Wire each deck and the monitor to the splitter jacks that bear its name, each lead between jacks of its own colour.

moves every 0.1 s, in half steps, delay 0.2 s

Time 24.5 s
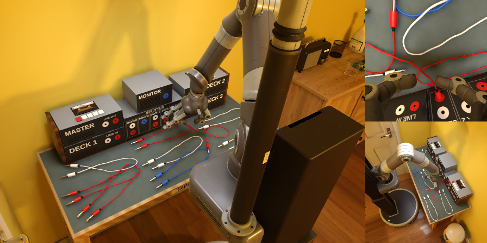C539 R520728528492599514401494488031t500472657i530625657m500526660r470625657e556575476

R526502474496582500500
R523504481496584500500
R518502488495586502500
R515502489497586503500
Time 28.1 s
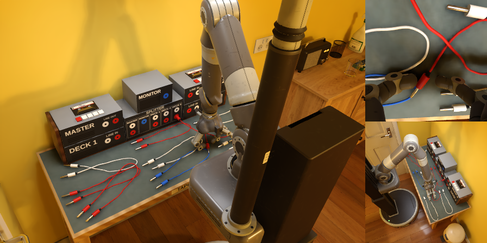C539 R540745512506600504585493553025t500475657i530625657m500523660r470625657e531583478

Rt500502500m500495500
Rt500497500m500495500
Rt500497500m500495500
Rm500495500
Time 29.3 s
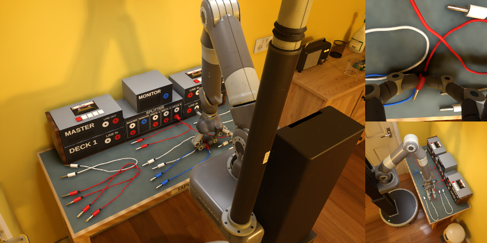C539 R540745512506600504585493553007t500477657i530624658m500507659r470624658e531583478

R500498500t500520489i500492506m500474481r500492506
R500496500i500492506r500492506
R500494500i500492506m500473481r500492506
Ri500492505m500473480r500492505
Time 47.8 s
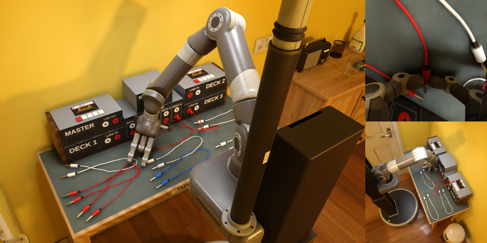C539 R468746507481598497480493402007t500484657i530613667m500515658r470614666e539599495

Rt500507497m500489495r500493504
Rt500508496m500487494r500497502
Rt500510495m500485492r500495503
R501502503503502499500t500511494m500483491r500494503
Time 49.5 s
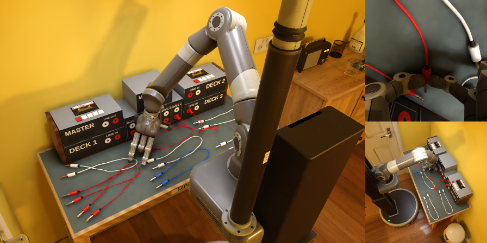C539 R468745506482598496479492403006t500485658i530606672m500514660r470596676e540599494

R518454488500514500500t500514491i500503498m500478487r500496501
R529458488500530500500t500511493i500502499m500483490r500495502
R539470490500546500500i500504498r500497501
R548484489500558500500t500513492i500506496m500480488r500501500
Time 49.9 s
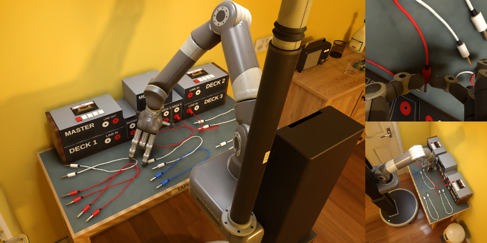C539 R472736504481598498471493405006t500485659i530601674m500514660r470593677e543588487

R555494488498564499500t500515491m500477486
R557496487499568497500t500516489m500475483r500503499
R558498489501568498500t500518487m500472481
R557498489501568498500t500519487i500505497m500471480
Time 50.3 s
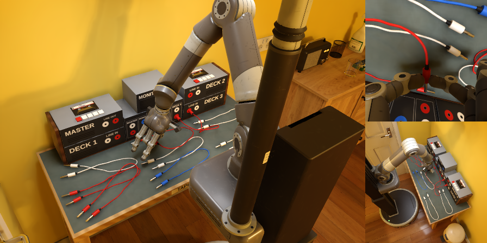C539 R483733502482598506432492427006t500485659i530603673m500514660r470593677e538577475

R557498489501570498500
R557498489500570500500
R555498488500568500500
R557496489499568497500
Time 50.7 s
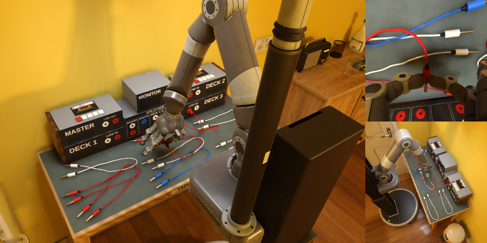C539 R496732499488598515404493473006t500485659i530606672m500514661r470594677e529572463

R557498489499568497500
R557498489501568498500
R556498490501568498500
R556500490501568498500
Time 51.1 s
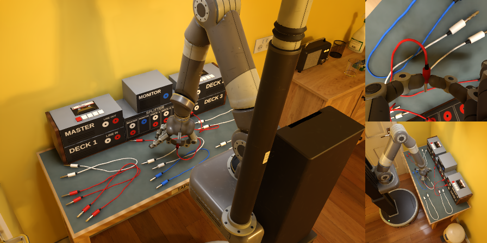C539 R509732497497598518404492525006t500485659i530607671m500514661r470594677e523570455

R556506490499568497500
R551526491499562497500
R544546492501554498500
R528552496501532498500
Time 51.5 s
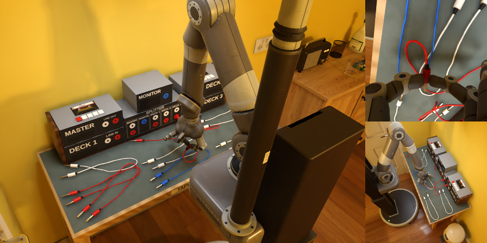C539 R520732495506598517425493566006t500485659i530607671m500514661r470594677e520570453

R510544497500512500500
R503530499
R500518500
R500510500t500518487m500473481
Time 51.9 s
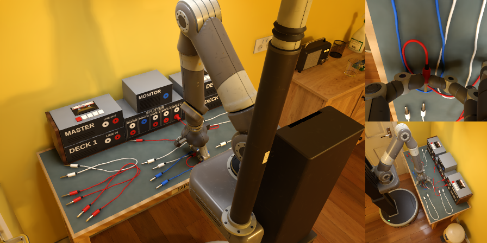C539 R526742494511598515446493584006t500485659i530607671m500514661r470594677e513578460

Rt500514490i500498501m500478486r500497501
R501500498t500514491i500499501m500479487r500498501
Rm500478486r500499500
Rt500515490m500477485r500502499
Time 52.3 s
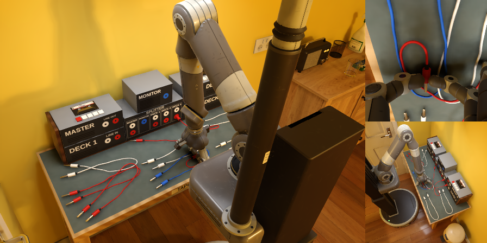C539 R526745494511598515446493584006t500485659i530607671m500514661r470593677e512580462

Rt500509493i500502499m500485490r500510495
R500498500t500497497i500505496m500500496r500517491
Rt500488499i500513490m500510499r500526484
R500496500t500486500i500511491m500513500r500520487
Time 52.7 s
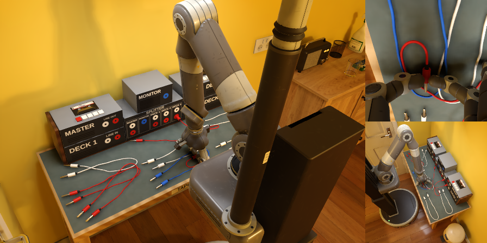C539 R526744494511598515446493584006t500485658i530609670m500514660r470600674e512580462

R500488500i500512491m500513502r500514490
R500478500t500494500m500506501r500509493
R498466499500494500500t500498500
R499460497502486501500i500505496
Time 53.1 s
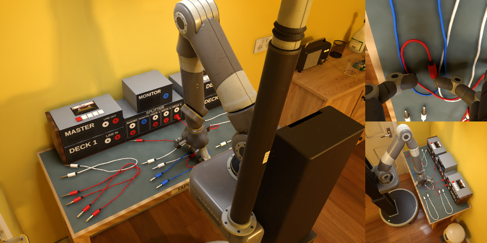C539 R526743494511598515446493584030t500473658i530617664m500526660r470620661e513579461

R495464496503472503500i500505496
R493470495503458503500i500505496
R493476495503452503500
R493484497501454503500
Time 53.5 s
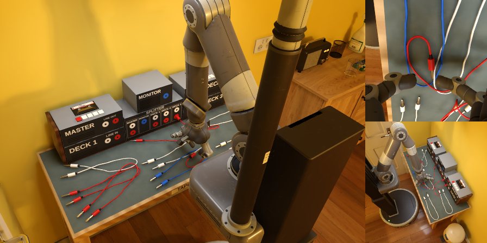C539 R525734493505598519429490570032t500472658i530623659m500527660r470625657e520571454

R494492500500472500500
R497498501500492500500
hold
hold
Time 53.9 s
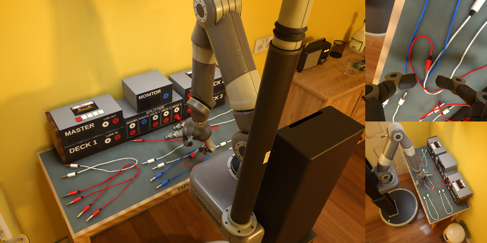C539 R524732493500598520416489553032t500472658i530625657m500527660r470625657e525568453

hold
R495510502492506503500t500505500m500495500
R490520503487512505500
R490526504484516507500
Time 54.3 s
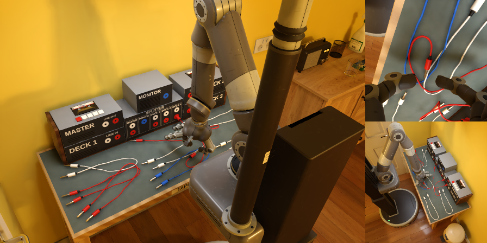C539 R523732493500598518417490555031t500472658i530625657m500526660r470625657e527569456

R486530503482518508500t500500499m500498499
R487530501484514508500t500506497i500496504m500489495r500495504
R493532501491508507500t500500499i500499500m500496499r500499500
R498528499496504505500t500507496i500496503m500487494r500495504
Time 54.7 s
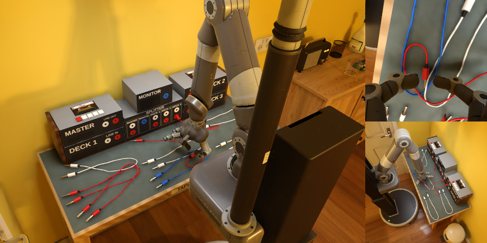C539 R520739493496600506424493565021t500476657i530624657m500520659r470624658e535574469

R498520499t500498502i500502498m500504503r500503497
R503512497t500499502m500505503r500503498
R507506492
R511500489
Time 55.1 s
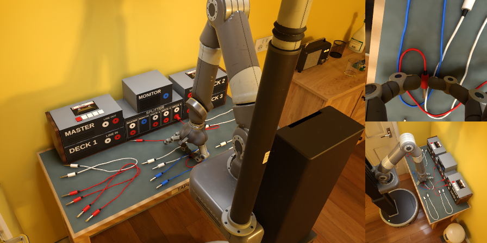C539 R520744493495600504426493567015t500478657i530623658m500516658r470623658e535578474

R513498488
R515500489
R514500486
R511506489
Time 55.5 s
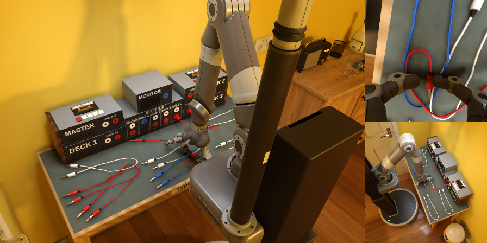C539 R523744490494600505426493566019t500478658i530624657m500520659r470625657e536577474

R506514496m500501501
R503516499
Rm500504504
Rm500505506
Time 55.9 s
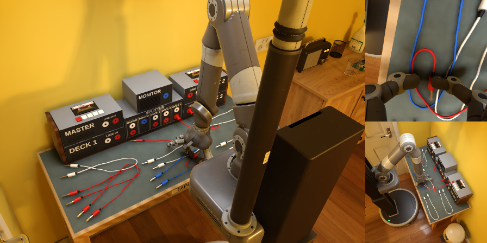C539 R524745489494600505426492566017t500477658i530624657m500517656r470625657e535578475

Rm500506507
Rt500501500m500507508
Rt500506500m500501506
Rm500500505
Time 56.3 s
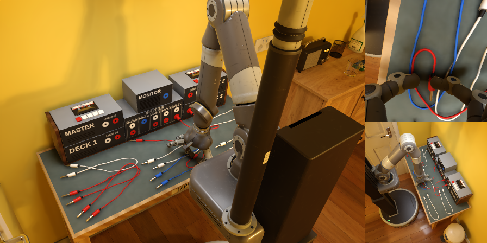C539 R524745489494600505426492566017t500477658i530624657m500517656r470625657e535578474

R500510500m500500504
Rt500504500m500500504
Rt500504500m500500505
Rt500504500
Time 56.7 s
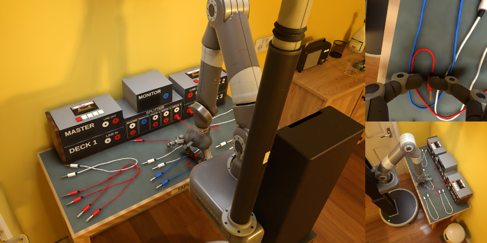C539 R524745489494600505426492566008t500483658i530624657m500514656r470625657e535578474

Rt500504500m500500505
Rt500504499m500501505
Rt500504499m500501505
Rt500504500m500501505
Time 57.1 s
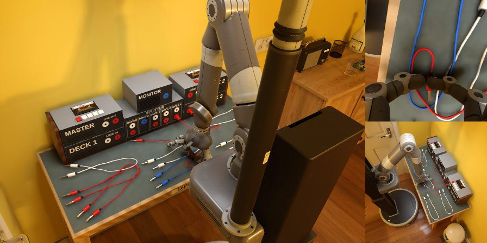C539 R524745489494600505426492566001t500486658i530624657m500511655r470625657e535578474

Rm500501505
Rm500501506
R500508500
R500504500t500501499m500505505
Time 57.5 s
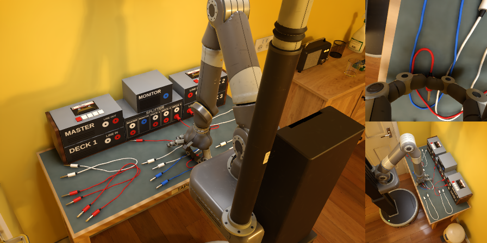C539 R524745489494600505426492567000t500489659i530624657m500508655r470625657e535578475

Rt500503498i500496503m500503504r500497503
Ri500493506m500502503r500495505
Ri500493506r500494505
Ri500494505r500495504
